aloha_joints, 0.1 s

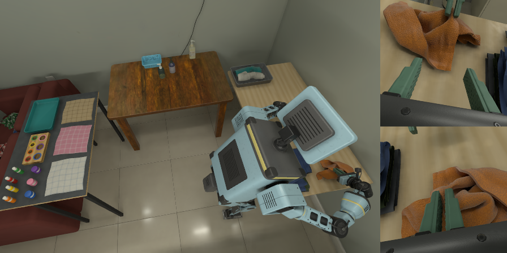R joints 87 30 -61 71 -71 65 -66, 607 -79 883, 1 81 -59, 100 -1 1, 7. L joints 92 29 -65 71 -70 65 -63, 609 69 902, 0 -79 -62, -100 0 0, 61. Torso joints 406. Base. Camera -399 -425 2207, 5 55 -83, 99 -15 -4
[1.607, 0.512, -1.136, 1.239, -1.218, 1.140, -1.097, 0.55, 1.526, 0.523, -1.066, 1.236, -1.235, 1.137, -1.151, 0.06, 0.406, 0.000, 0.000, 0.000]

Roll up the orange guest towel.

[1.601, 0.500, -1.140, 1.231, -1.223, 1.130, -1.100, 0.55, 1.523, 0.539, -1.059, 1.243, -1.228, 1.146, -1.160, 0.04, 0.406, 0.000, 0.000, 0.000]
